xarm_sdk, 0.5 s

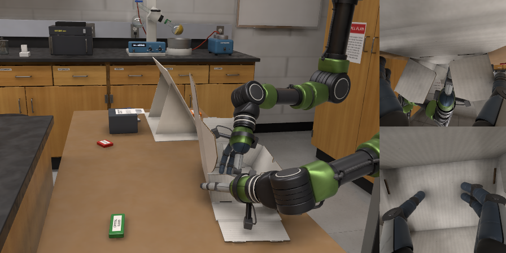R 462 -11 21, 24 -4 -97, -5 -100 3, 70, tips 0 -44 146, 12 42 146, -12 43 146. L 446 114 29, -15 -83 -53, 96 -24 11, 126, tips 0 103 127, 12 -101 129, -12 -100 130. Base. Camera 692 947 464, -12 -95 -29, -99 11 3
right.set_servo_cartesian([461.6, -10.9, 21.4, 178.2, -14.1, -2.6])
right.set_gripper_position(469)
right.move_thumb(0.0, -43.9, 145.7)
right.move_index(11.5, 42.4, 146.4)
right.move_middle(-11.5, 43.2, 146.5)
left.set_servo_cartesian([446.2, 114.3, 29.1, 168.6, 57.3, 66.2])
left.set_gripper_position(850)
left.move_thumb(0.0, 103.1, 126.5)
left.move_index(11.5, -101.2, 129.3)
left.move_middle(-11.5, -99.9, 130.1)
base.move(0.0, 0.0, 0.0)

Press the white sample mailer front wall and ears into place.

right.set_servo_cartesian([460.6, -12.0, 9.9, 178.1, -14.0, -2.5])
right.set_gripper_position(488)
right.move_thumb(0.0, -48.1, 146.3)
right.move_index(11.5, 42.8, 146.4)
right.move_middle(-11.5, 40.2, 148.4)
left.set_servo_cartesian([450.2, 96.0, 36.0, 173.7, 57.8, 82.0])
left.move_thumb(0.0, 102.9, 126.7)
left.move_index(11.5, -102.1, 128.5)
left.move_middle(-11.5, -102.0, 128.3)
base.move(0.0, 0.1, 0.0)
